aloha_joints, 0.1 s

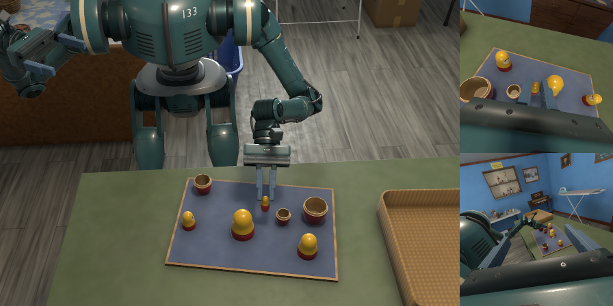R joints -9 46 53 141 -50 70 -24, 282 -230 1141, 41 91 -7, 91 -41 -2, 110. L joints 15 32 -17 123 -163 74 26, 525 226 887, 81 -9 -59, -11 -99 0, 17. Torso joints 337. Base. Camera 1231 128 1703, -73 2 -69, 5 100 -2
[0.267, 0.561, -0.298, 2.154, -2.838, 1.285, 0.459, 0.15, -0.164, 0.803, 0.918, 2.455, -0.868, 1.217, -0.416, 1.00, 0.337, 0.000, 0.000, 0.000]

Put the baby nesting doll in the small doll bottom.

[0.247, 0.597, -0.258, 2.144, -2.797, 1.257, 0.446, 0.00, -0.164, 0.803, 0.918, 2.456, -0.868, 1.216, -0.415, 1.00, 0.337, 0.000, 0.000, 0.000]
